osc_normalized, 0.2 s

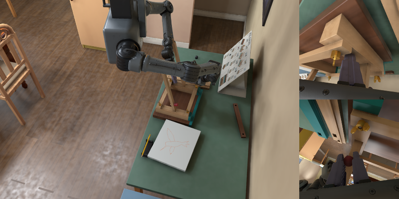R 423 28 149, -59 45 -67, -11 -87 -48, 18. L 313 62 96, 30 -55 -78, 87 49 0, 0. Base. Camera 264 -1306 1464, -7 65 -75, 100 8 -2

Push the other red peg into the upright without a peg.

[-0.034, 0.012, -0.011, 0.000, 0.000, 0.000, 0.99, 0.000, 0.000, 0.000, 0.000, 0.000, 0.000, 1.00, 0.000, 0.000, 0.000]
